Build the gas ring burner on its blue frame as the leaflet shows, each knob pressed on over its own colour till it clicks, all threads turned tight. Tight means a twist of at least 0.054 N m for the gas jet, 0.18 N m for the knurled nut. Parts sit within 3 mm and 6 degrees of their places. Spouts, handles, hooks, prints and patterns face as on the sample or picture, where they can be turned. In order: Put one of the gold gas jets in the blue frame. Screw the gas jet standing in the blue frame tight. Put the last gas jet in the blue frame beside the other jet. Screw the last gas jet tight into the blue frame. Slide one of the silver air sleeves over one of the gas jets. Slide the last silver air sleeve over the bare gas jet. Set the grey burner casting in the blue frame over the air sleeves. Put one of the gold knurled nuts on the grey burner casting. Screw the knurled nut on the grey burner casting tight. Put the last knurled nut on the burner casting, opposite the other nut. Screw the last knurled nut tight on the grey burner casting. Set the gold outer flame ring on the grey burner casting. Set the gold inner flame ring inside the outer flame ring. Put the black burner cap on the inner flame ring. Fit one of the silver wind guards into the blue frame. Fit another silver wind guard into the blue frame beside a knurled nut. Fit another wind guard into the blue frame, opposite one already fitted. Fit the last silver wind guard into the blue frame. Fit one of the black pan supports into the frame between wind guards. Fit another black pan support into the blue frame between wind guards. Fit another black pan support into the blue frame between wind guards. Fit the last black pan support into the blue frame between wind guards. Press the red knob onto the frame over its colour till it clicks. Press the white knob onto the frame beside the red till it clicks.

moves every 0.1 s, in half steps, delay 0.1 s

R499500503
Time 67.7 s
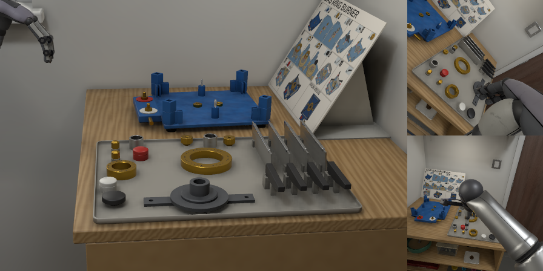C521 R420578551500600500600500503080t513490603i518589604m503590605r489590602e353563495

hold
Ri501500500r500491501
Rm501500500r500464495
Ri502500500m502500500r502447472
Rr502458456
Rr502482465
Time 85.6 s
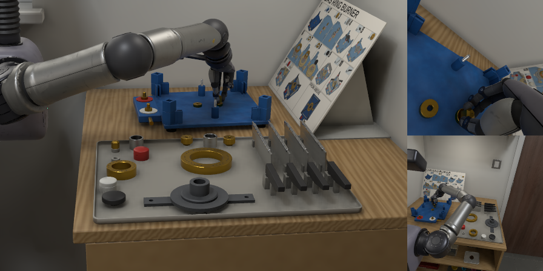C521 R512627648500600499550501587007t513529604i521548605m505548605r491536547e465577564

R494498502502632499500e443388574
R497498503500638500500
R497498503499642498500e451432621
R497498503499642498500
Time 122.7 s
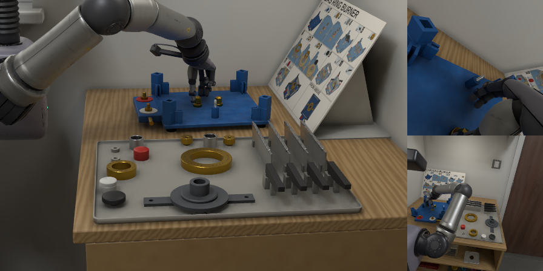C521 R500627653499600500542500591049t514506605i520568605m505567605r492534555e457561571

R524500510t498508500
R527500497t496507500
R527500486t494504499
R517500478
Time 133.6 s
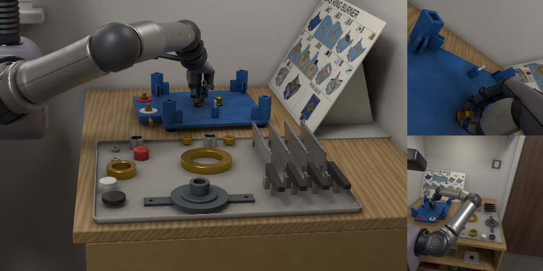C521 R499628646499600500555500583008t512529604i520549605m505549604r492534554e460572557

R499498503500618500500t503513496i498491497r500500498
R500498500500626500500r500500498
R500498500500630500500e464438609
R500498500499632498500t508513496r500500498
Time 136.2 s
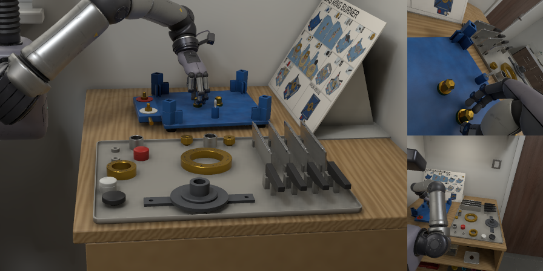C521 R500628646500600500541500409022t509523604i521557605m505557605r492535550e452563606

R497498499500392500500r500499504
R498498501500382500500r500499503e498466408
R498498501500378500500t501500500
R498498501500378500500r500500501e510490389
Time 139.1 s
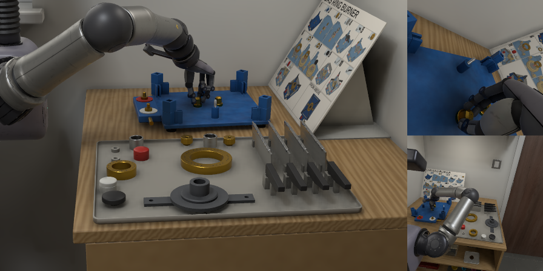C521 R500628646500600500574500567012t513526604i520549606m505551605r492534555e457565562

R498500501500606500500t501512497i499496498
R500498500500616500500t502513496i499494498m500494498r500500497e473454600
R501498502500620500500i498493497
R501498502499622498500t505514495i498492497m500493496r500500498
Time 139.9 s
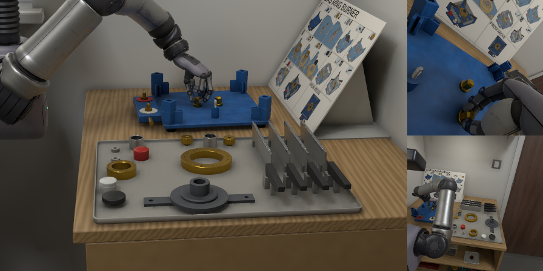C521 R500628646500600500586500449006t508530603i520546604m505551605r492534550e451557594

R498498496500534500500t510513496i499497499m500490496r500501498
Rt511515495i498496499m500489495
Rt512517494i498495498m500488494r500501499
hold
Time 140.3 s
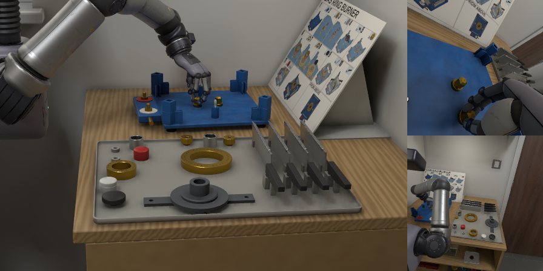C521 R500628647500600500573500432005t507530603i520546604m505551605r492535548e451558598

Rt513517493m499487494r500501499
R498496496t507509497i499498499m500493497
Rt499500500i500500501m501500500r500499500
Rt500498500i500502500m500502500r500499501
R498496494t501497500i500503500m500503500
Rt501497500i500505500m500503500
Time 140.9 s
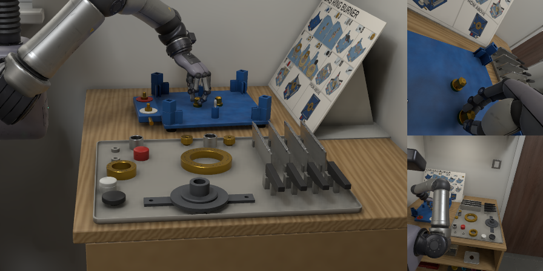C521 R500628647500600500573500432008t506528603i520546604m505553605r492535548e451558598

R498496494t502494501i500510501m500506500r500500502
Rt503494501i499510501m500504500r500499504
Rt504495501m500502500r500499505
R499496503t503496500i500504500m500501499r500499505
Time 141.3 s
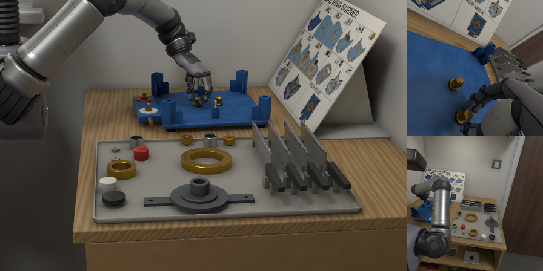C521 R499627646500600500573500431021t509523604i520555605m505558605r492534550e451558598

R499482498t502489500i500510500m500509500r500500503
R501464491500498500500r500500502e497490482
R503444466500496500500t501493500e490478456
R509432440500492500500e486470432
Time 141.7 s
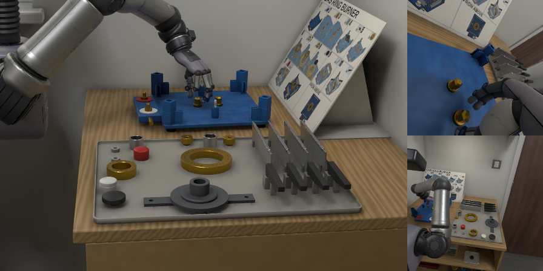C521 R500624645500600500573500432041t512513604i520566605m505566605r492534555e450556595

R513440412500488500500e482468408
R514458394500486500500e483474394
R516484380500484500500e484484385
R520502372500482500500e483496379
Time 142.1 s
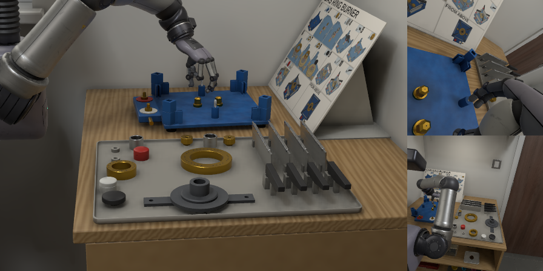C521 R502615631500600501578500437043t512511604i520567605m505567605r492534555e447551578

R519516366500482500500e482506375
R519522366500482500500e478516377
R519524370498482501500e476524382
R516522380498484501500e474530392
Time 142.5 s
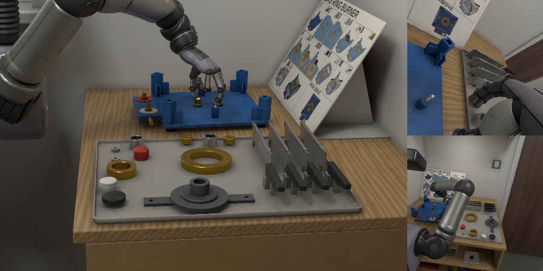C521 R505617608500600501584501446043t512511604i520567605m505567605r492534555e443553557

R514522401497486499500
R510518426499490498500
R504512459
R501506482
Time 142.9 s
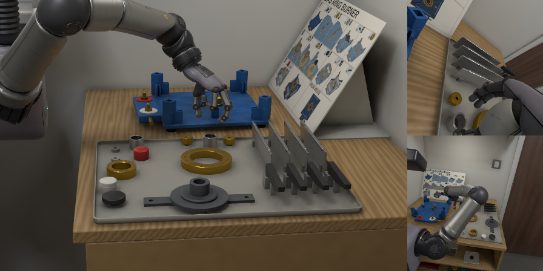C521 R507621593500600500588500452043t512511604i520567605m505567605r492534555e440557546

hold
hold
hold
R498510501
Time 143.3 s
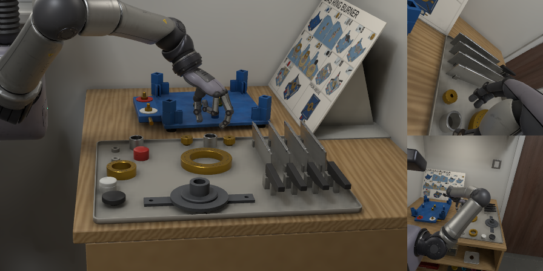C521 R508622590500600500588500453043t512511604i520567605m505567605r492534555e439558544

R496522502499500503500
R497536503
R497542503
R497538503
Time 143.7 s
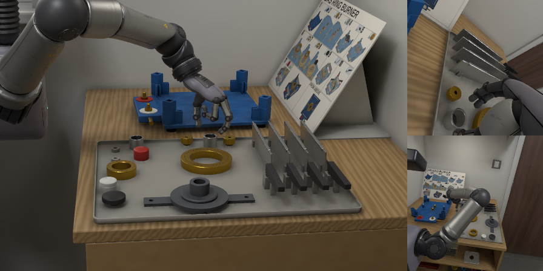C521 R507627590499600500588501453043t512511604i520567605m505567605r492534555e441558545

R496530502
R498518501
hold
hold
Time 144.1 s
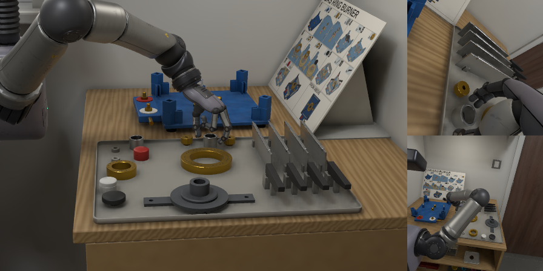C521 R507631590499600500588501453043t512511604i520567605m505567605r492534555e442559546

hold
R499498503
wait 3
R501498502
Re503504497
hold
R499498503
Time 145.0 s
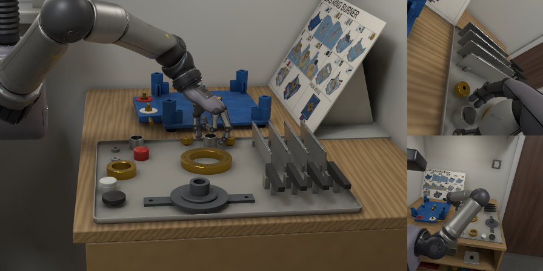C521 R507631590499600500588501453043t512511604i520567605m505567605r492534555e442559546

hold
hold
Rt500509500i500492500m500491500
R499500503t500513500i500488500m500488500
Rt500512500i500488500m500487500
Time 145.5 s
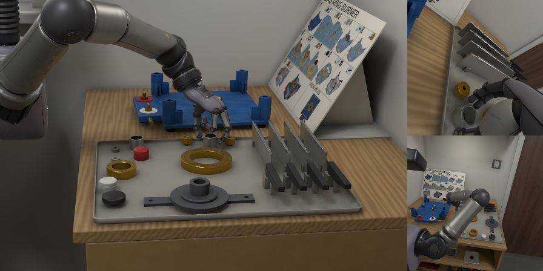C521 R507631590499600500588501453029t512518604i520561605m505560606r492534555e443560545

Rt501501500i500499500m500498499
Rt501506498i499499499m500498498r500500499
Rt501512497i499497499m500496498r500500497
Rt501513497i499495499m500495498
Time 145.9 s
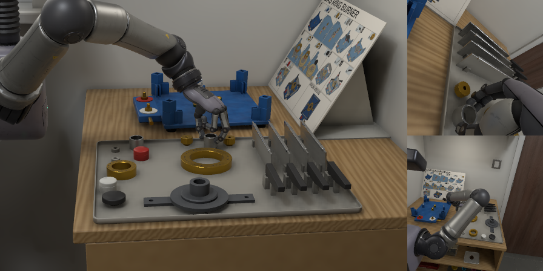C521 R507631590499600500588501453024t513521604i520558605m505558605r492534554e443560545

Rt500513497i499493499m500493498r500500498
R499490503i499492498m499492498r500500498
R499472503r500500498
R500454511499494498500r500500498
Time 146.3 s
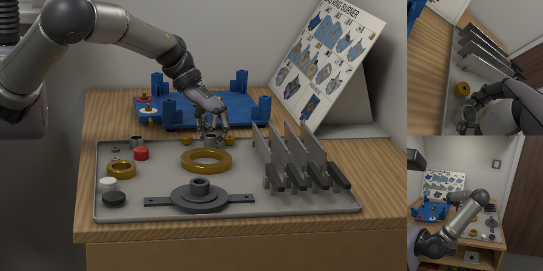C521 R507630590499600500588501453023t512521604i520557605m505557605r492534551e442559545

R500438526499484498500
R502436551500464500500i500494499r500500498e492494501
R504440581500442500500e502498506
R506444606500424500500e515504511
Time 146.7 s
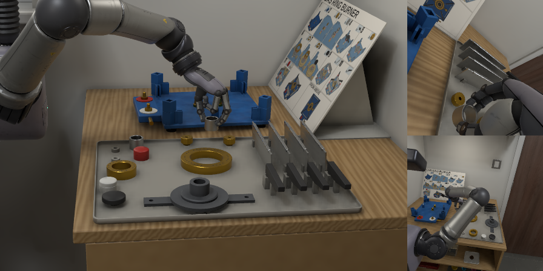C521 R508620597499600500595500468023t512521604i520557605m505557605r492534549e441558546

R509446622500412500500r500501499e524506520
R508454631500406500500e535512526
R509466633500404500500e546520532
R508482636502402499500i499494498r500501499e556530539
